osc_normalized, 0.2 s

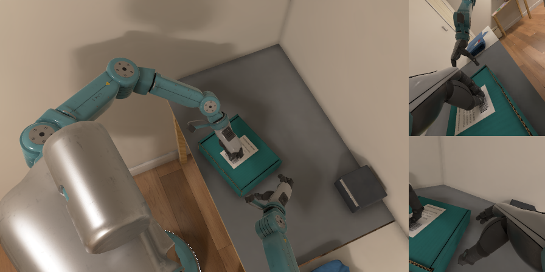R 503 -145 79, 15 52 -84, 98 -16 8, 90, tips 15 -5 124, 21 100 126, 4 99 126. L 491 21 79, 0 -14 -99, -1 99 -14, 0, tips 14 -43 123, 22 -51 126, 3 -50 125. Base. Camera 89 -273 1254, 30 32 -90, 73 -68 0

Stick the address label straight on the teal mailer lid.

[0.028, 0.002, -0.076, 0.032, 0.053, 0.011, -0.86, 0.000, 0.000, 0.000, 0.000, 0.000, 0.000, 0.000, 0.000, 0.000, 0.000, 0.001, -0.023, 0.000, 0.000, 0.000, 1.00, 0.000, 0.000, 0.000, 0.000, 0.000, 0.000, 0.000, 0.000, 0.000, 0.000, 0.000, 0.000]
